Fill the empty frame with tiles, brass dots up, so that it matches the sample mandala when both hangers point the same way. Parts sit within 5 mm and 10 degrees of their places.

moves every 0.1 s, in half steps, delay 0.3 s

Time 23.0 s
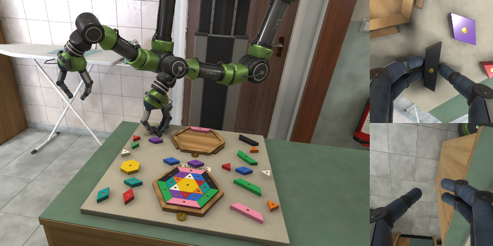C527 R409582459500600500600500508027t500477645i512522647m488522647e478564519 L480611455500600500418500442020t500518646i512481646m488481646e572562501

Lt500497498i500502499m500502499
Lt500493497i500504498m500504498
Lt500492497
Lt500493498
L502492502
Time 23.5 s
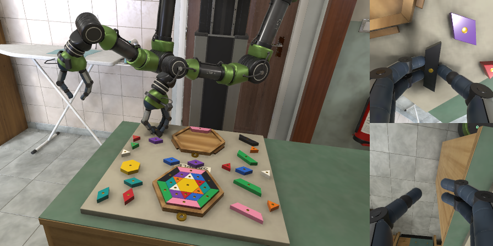C527 R409582459500600500600500508027t500477645i512522647m488522647e478564519 L480611455500600500418500442016t500516645i512483647m488483647e572562501

L502482502i500505499m500505499
L502468502
L502456502500498500500
L504460501499486504500
L507470503497470507500
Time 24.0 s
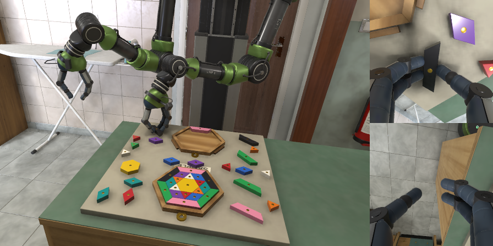C527 R409582459500600500600500508027t500477645i512522647m488522647e478564519 L480609455500600500418500442015t500515645i512482647m488482646e572562501

L515482503499440515500
L521484504498410521500
L525484503502390528500
L527484500503380532500
L526484498508378535500
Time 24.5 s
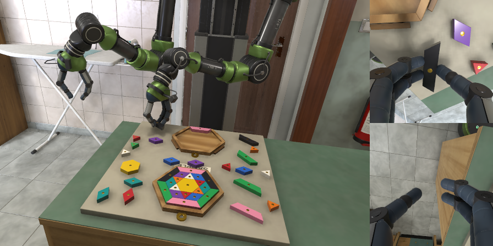C527 R409583459500600500600500508027t500477645i512522647m488522647e478564519 L481603455494600499438495422015t500515645i512482647m488482647e574562503

L526486498512378536500
L527486500518380537500
L527488500523382538500
L527488500527382541500
L527490500532384542500
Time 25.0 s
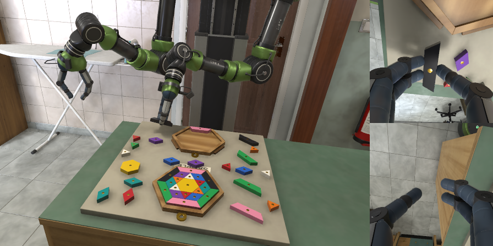C527 R409582459500600500600500508027t500477645i512522647m488522647e478564519 L486600454474596491519496402015t500515645i512482647m488482647e577563506

L527492500536386545500
L529496500541390546500
L529498500545392548500
L529498500549396549500
L529496500556398549500t500495499i500506498m500505498
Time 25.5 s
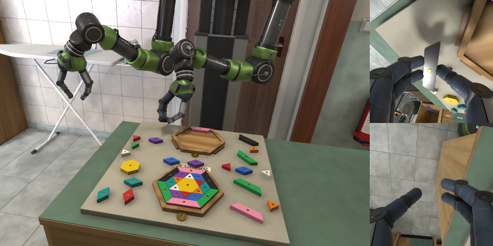C527 R409582459500600500600500508027t500477645i512522647m488522647e478564519 L491598454455588483580531448015t500515645i512482647m488482647e579563506

L529496500560400548500
L529496500567400545500
L528496498572402540500
L526496498576404531500
L524496499579404524500
